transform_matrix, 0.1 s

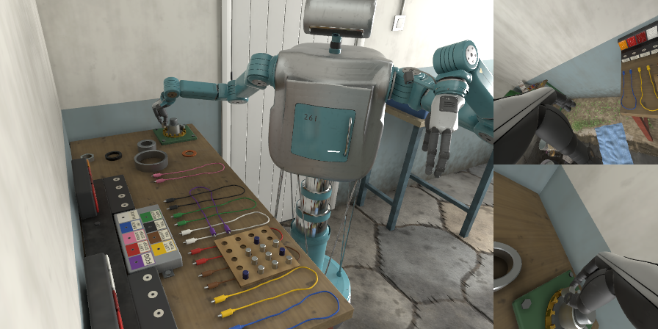R -71 -728 932, -17 5 -98, -41 -91 3, 4, tips 15 33 124, 16 58 125, 7 45 63. L 489 265 1215, 0 0 -100, -100 0 0, 96, tips 15 12 123, 21 -106 124, 4 -106 125. Base. Camera 1286 83 1578, -84 -25 -49, -30 95 3
right matrix: 0.896 -0.410 -0.170 -0.071 -0.408 -0.912 0.049 -0.728 -0.175 0.026 -0.984 0.932; gripper: 0.004; thumb: 0.015 0.033 0.124; index: 0.016 0.058 0.125; middle: 0.007 0.045 0.063
left matrix: 0.000 -1.000 0.000 0.489 -1.000 0.000 -0.001 0.265 0.001 0.000 -1.000 1.215; gripper: 0.096; thumb: 0.015 0.012 0.123; index: 0.021 -0.106 0.124; middle: 0.004 -0.106 0.125
base: 0.000 0.000 0.000

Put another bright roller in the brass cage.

right matrix: 0.834 -0.527 -0.165 -0.104 -0.524 -0.849 0.066 -0.745 -0.175 0.031 -0.984 0.923; gripper: 0.000; thumb: 0.016 0.044 0.120; index: 0.017 0.049 0.122
left matrix: 0.000 -1.000 0.000 0.489 -1.000 0.000 0.000 0.265 0.000 0.000 -1.000 1.215
